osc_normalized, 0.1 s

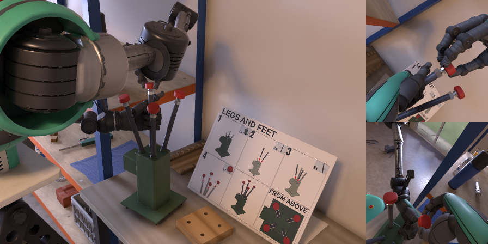R 514 83 393, -15 -14 -98, -12 98 -13, 23, tips 17 28 124, 23 66 124, 6 66 124, -10 40 63, -21 39 57. L 507 18 316, 23 -96 15, -96 -20 19, 0, tips 64 -98 78, 23 -44 57, 5 -45 54, -12 -44 54, -28 -42 62. Base. Camera -283 -741 897, 66 58 -48, 66 -75 1

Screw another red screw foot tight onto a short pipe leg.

[-0.001, -0.003, 0.000, -0.032, -0.034, -0.209, 0.83, -0.003, -0.010, 0.009, 0.000, 0.000, 0.000, 0.000, 0.000, 0.000, 0.000, 0.000, 0.000, 0.000, 0.000, 0.000, 0.000, 0.000, 0.000, 0.000, 0.000, 0.000, 1.00, 0.000, 0.000, 0.000, 0.000, 0.000, 0.000, 0.000, 0.000, 0.000, 0.000, 0.000, 0.000, 0.000, 0.000, 0.000, 0.000, 0.000, 0.000]
